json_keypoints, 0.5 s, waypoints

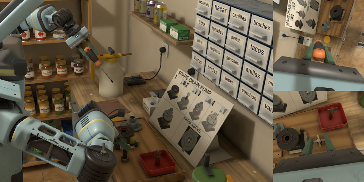R 448 -125 112, 65 0 -76, 1 -100 1, 37. L 411 280 347, 54 -33 -77, -83 -5 -56, 32. Base. Camera 79 -1225 877, 32 85 -42, 94 -33 3
{"right": {"points": [370.4, -125.4, 203.9, 447.5, -96.4, 112.1, 448.3, -153.3, 112.5]}, "left": {"points": [345.7, 319.0, 439.7, 389.2, 278.8, 332.1, 432.5, 281.2, 361.5]}, "base": [0.0, 0.0, 0.000]}

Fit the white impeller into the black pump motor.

{"right": {"points": [387.2, -64.0, 278.6, 464.6, -53.6, 186.9, 464.8, -73.6, 187.0]}, "left": {"points": [345.5, 319.1, 439.6, 402.4, 279.6, 341.1, 418.9, 280.5, 352.3]}, "base": [0.0, 0.1, 0.000]}
